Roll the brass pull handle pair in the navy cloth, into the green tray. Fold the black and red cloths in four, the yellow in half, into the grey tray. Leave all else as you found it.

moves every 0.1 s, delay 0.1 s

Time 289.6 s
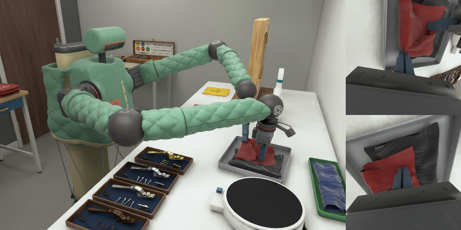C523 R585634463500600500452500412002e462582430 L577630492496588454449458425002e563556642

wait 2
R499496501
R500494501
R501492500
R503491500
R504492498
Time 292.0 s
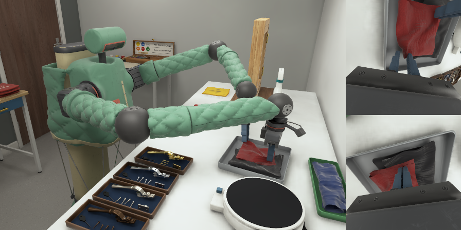C523 R591632460500600500452500412002e467582434 L577631492496588454449458425020e563556642

R498499499 L499494503
R497499497 L500490505
R496501495 L501486507
R496502496500500500510 L501483508500500500503
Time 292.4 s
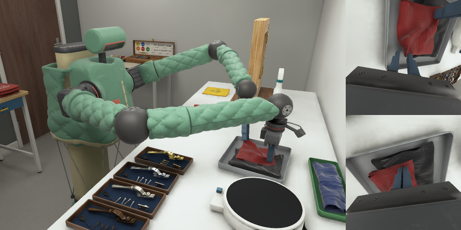C523 R591632458500600500452500412002e466582433 L577628494496588454449458425020e563556644

R497502497 L501481509502500499500
R498501498500500500522 L501480510504500498506e497492496
R498500498 L500480509505500497500e495488493
L501479509506500497504e495488492
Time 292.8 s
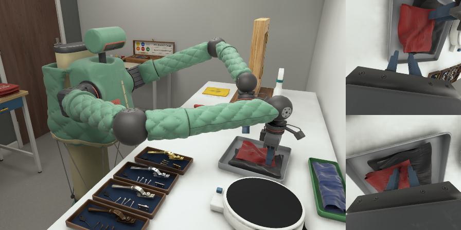C523 R590634457500600500452500412024e465583432 L578620498499591458448464423030e560550645

R499498499 L500481508506500497500e496491490
R499497500 L500482507506500497504e496491489
R499494500 L500484507506500497500
R499488501500500499503 L500484506505500497504
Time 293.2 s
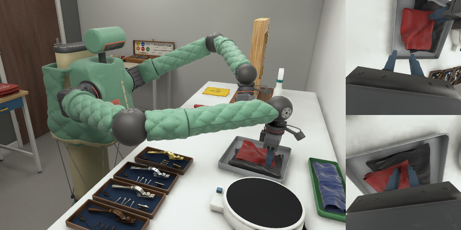C523 R590633456500600500452500412024e465582432 L578614500502594466447472420034e558543644

R499479501 L500485506505500497500
R499471501500500500506 L500486505505500497500
R499465501 L500487504505500498500
R499464502499500500504 L500489504504500498500
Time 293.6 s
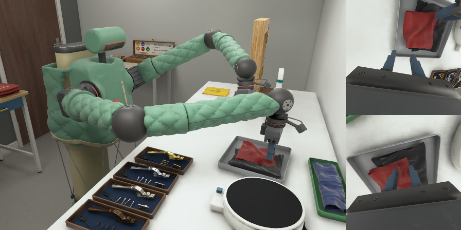C523 R590621456500600500452500412034e465578433 L578608502506596473446480418038e555539642

R499469502 L500491503
R500476501500500500500e509491510 L499493503502500499503
R500485500
hold
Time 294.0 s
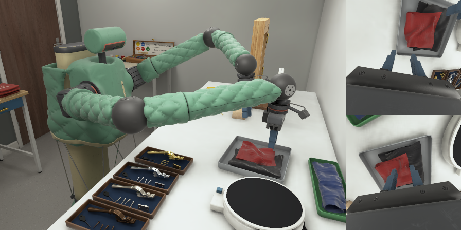C523 R590613456500600500452500412034e465572435 L578606503507597475445483418041e554537641

hold
hold
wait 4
L500498502
hold
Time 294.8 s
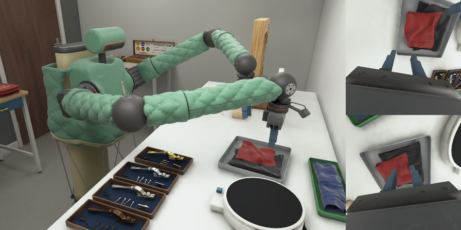C523 R590613456500600500452500412034e465572435 L578606503507597475445483418041e554537641

hold
hold
R495496509 L493498508e500500500
R491492518500501500503 L486496516501499499500
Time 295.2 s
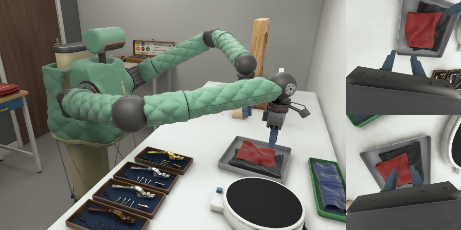C523 R589613457500600500452500412034e465572434 L578606504507597475445483418041e554536642

R487488528499501499500 L479493526501499498500
R484485536499501499505 L473493532502499498503
R482486540 L471493535502499498500e495492523
R482487539500501500500 L471494533502499498505e494491520
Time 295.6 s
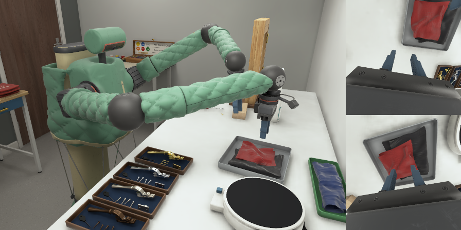C523 R583608470501600499451500413039e462569433 L568604516510597478446487417042e551531653

R481489538500502499500 L471495531502500499500e494492519
R480489539500502499504 L470496530503500499500
R480491538 L471496529503500499500
R479493538500501500500 L470496529502500499500
